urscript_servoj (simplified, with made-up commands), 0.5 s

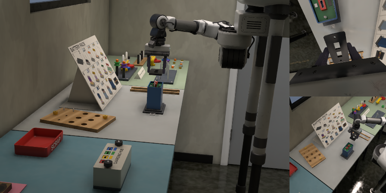R joints 92 96 -76 128 -76 97 -53, 564 -166 147, 0 0 -100, 100 2 0, 58. Torso joints 588. Base. Camera 381 1662 548, 12 -95 -28, -99 -14 4
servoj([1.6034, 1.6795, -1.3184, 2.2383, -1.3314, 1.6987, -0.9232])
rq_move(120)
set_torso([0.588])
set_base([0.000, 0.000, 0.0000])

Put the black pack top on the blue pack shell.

servoj([1.3981, 1.7861, -1.2238, 2.3449, -1.1697, 1.6571, -0.5754])
rq_move(143)
